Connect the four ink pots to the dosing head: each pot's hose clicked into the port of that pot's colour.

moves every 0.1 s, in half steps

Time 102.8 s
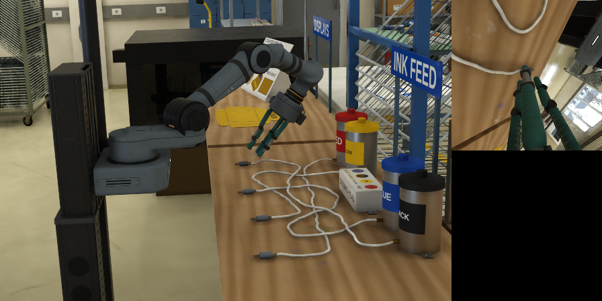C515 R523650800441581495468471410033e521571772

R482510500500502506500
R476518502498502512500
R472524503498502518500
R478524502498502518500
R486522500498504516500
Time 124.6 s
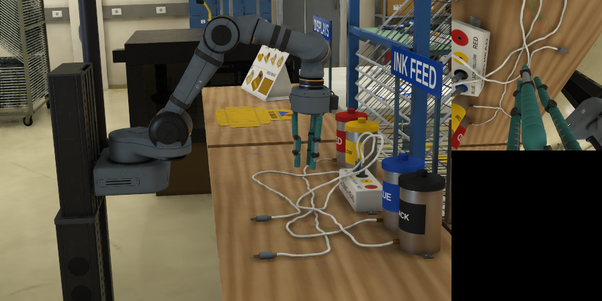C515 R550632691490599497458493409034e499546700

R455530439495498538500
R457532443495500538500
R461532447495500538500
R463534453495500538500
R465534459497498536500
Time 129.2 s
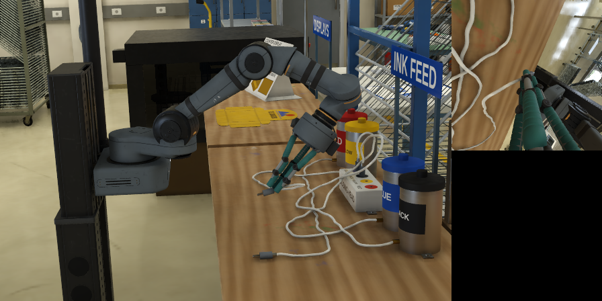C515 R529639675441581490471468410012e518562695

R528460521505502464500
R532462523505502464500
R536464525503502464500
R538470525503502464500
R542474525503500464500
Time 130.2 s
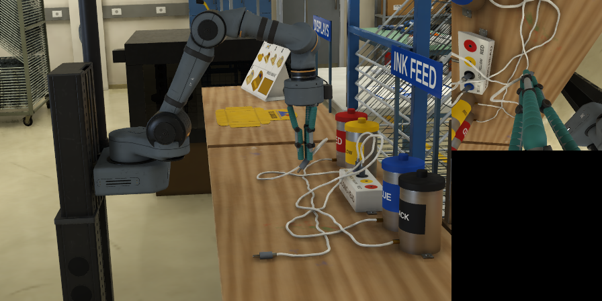C515 R551624688506600497458499409012e490542699

R553492527505502464500
R554496525505502464500
R556500525505500462500
R556502523505500462500
R556506521505502462500
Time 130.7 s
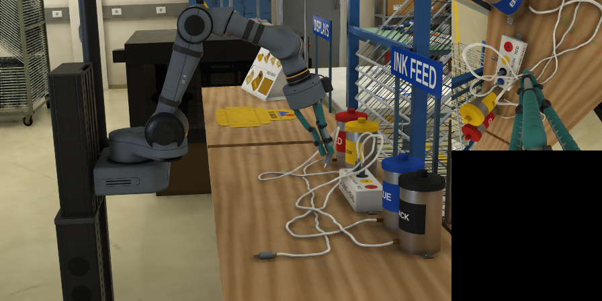C515 R566623695539592500459517410012e481539699

R556512519505500464500
R562518519505500466500
R568524517503500472500
R562526513502500482500
R552526509
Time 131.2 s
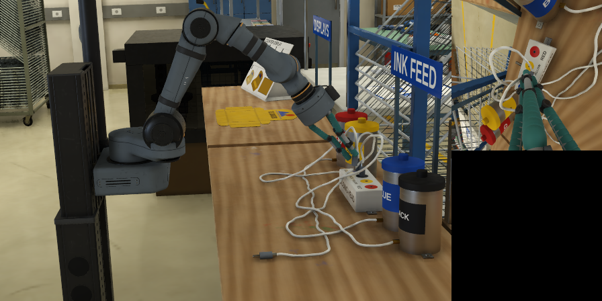C515 R583628700562579503465531411012e486541699

R536520505
R524514502500500498500
R512508502
hold
hold
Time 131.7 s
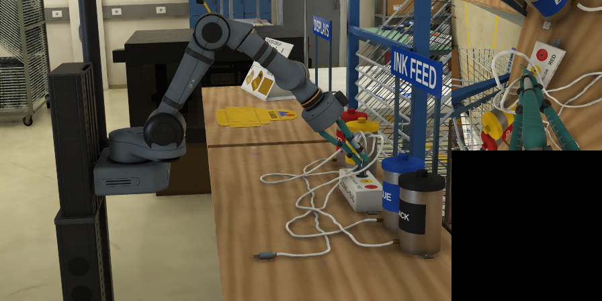C515 R589631700563578503466531411012e492544699

hold
R502506498
R506510498
R506512498
R502512498
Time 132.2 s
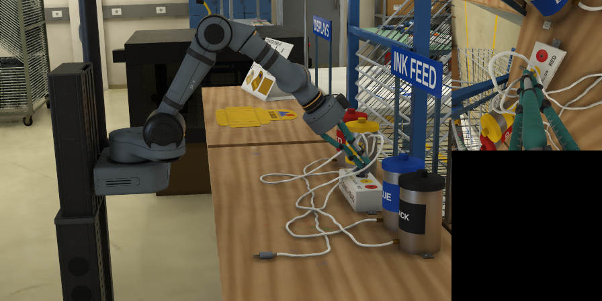C515 R590634700563578503466531411012e493545699

R500512500
R498514500
R500516500
R498516500
R498512502
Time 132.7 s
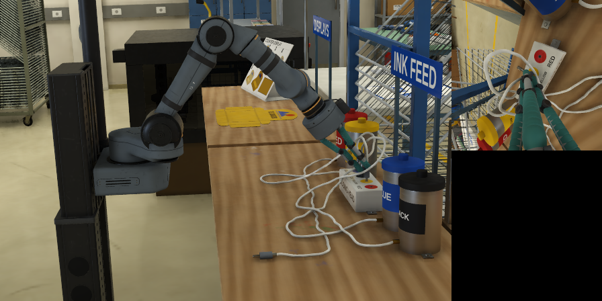C515 R590636700564577503466532411012e494546699

hold
hold
R498518502
R496528502
R496534502500500504500
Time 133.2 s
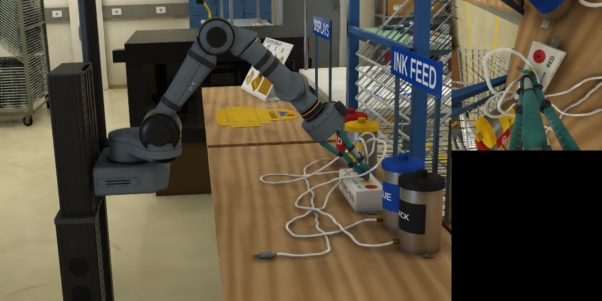C515 R589638700565576503466532411012e495547698

R494536502
R494546502
R494552502
R494552502
R494544502
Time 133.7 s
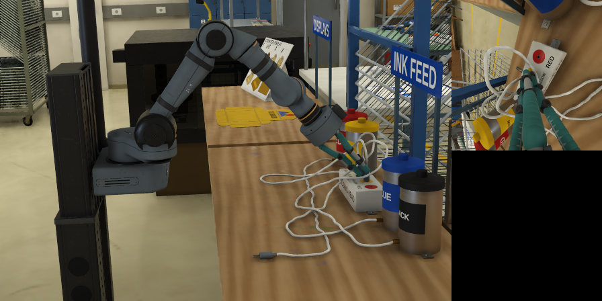C515 R589639700567574502468532411012e495549697

R496530502
R498516500
R500504500
R500494500
R500492500
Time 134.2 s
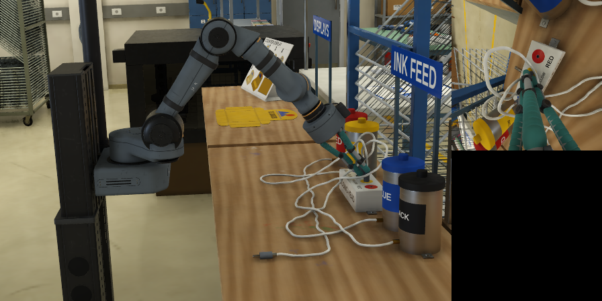C515 R590639700562578503465531411012e496547699

hold
hold
R498492500500500498532
R498490500
R496490500
R494496500
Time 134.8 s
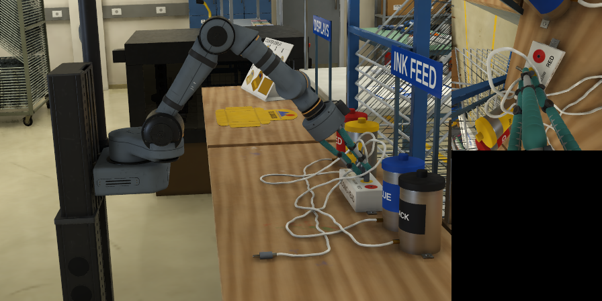C515 R589637700563578503466531411026e495546699

R490490500
R480480500
R464462499500500502500
R452444497500500506500
R440432497498498516500
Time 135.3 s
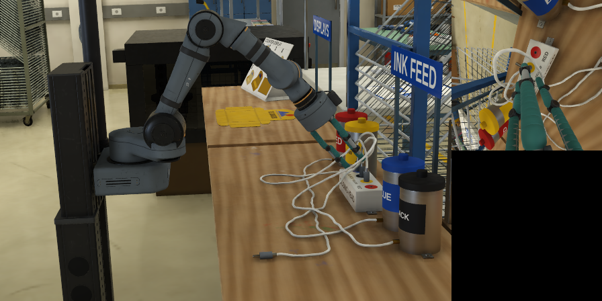C515 R582629700562579503465531411044e486541699

R434426497498498526500
R430424495499500534500
R428428493497502538500
R428432493497502540500
R430436497499500540500
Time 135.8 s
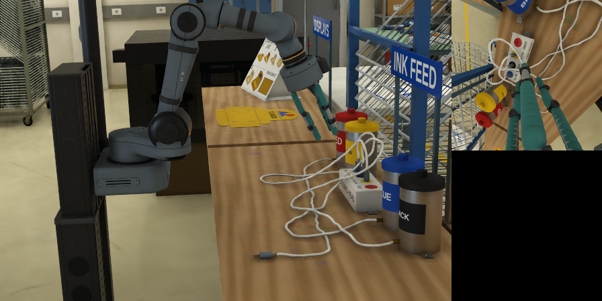C515 R563609699537593502458518411044e478537702

R436446497499500538500
R442456495497500534500
R450466497499500528500
R458474499500500520500
R470480499500500512500
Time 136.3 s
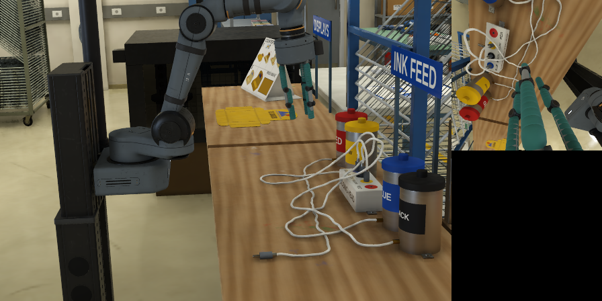C515 R548598698512599501455506411044e483538704

R480488498498500508500
R488496500
R496500500
hold
hold
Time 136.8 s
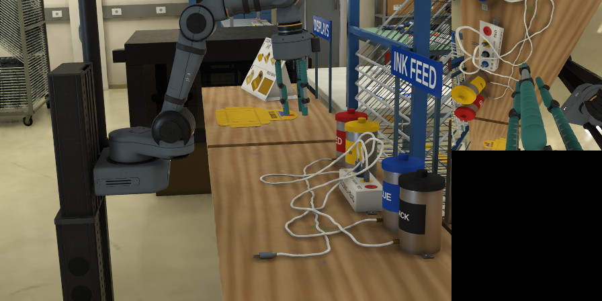C515 R546596698508600500455504411044e483538704

B500497500
B500487500
B500473500
B500459500
B500449500
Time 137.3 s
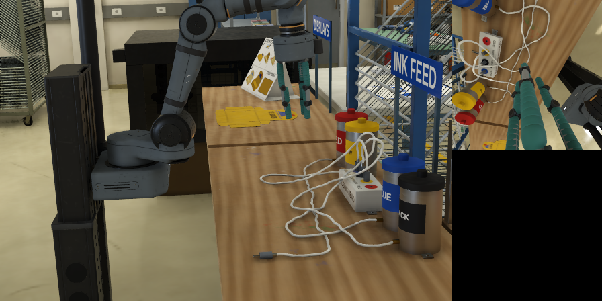C515 R546596685508600500455504411044e484538694

B500441500
B501438500
B501440499
B500444499
B500451500
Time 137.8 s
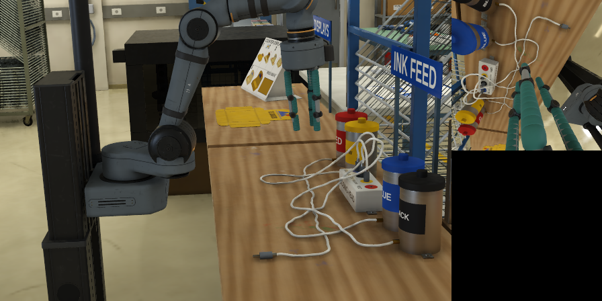C515 R548596652508600500455504411044e486538662

B500461500
B500474500
B500488500
hold
hold
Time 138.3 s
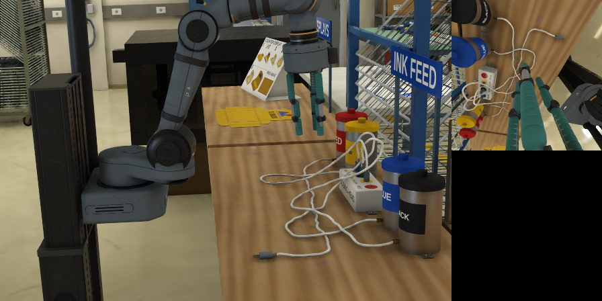C515 R548596643508600500455504411044e486538649

hold
hold
hold
hold
hold
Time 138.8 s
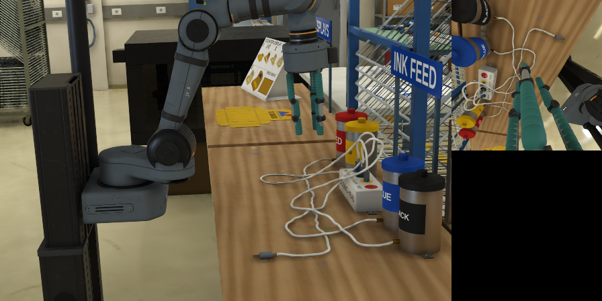C515 R548596643508600500455504411044e486538650

R498508492500500502490
R494518480500500504500
R489532466500500512500
R485544454498500520500
R483558444498502526500
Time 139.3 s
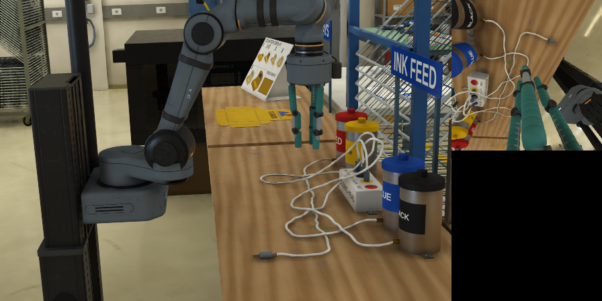C515 R546604635497600500455498411034e490540647

R481568438499502530500
R479574438499500532500
R477578442499500532500
R477580446497500532500
R477580448497500532500
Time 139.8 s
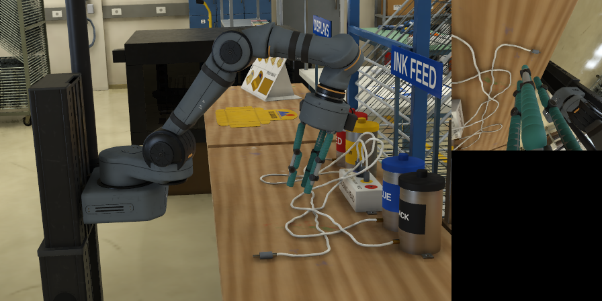C515 R539625620467594499457484411034e506549638

R475580454497500532500
R473580460497500532500
R473572470497500530500
R476562478498500526500
R480550486498500520500
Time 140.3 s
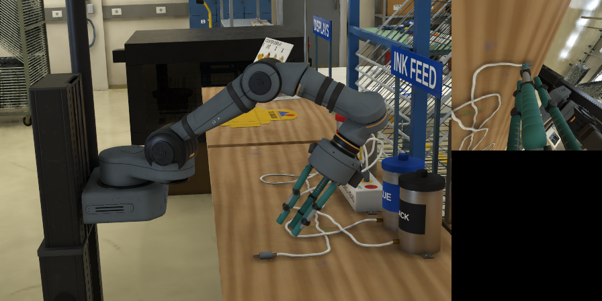C515 R532645611442581498463472412034e522566632

R482538490498500516500
R486526496498500508500
R492518498498500504500
R496508500
hold
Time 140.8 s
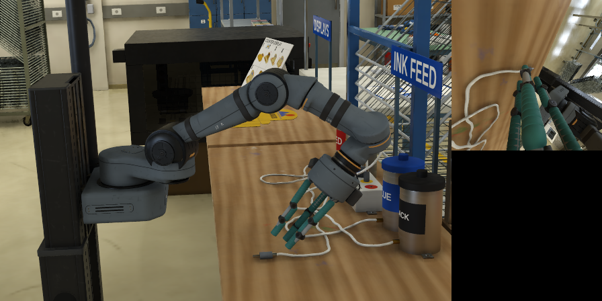C515 R530650610437577498464468412034e525572631

hold
hold
R490504500500498502500
R482508500500498506500
R476512502500496512500
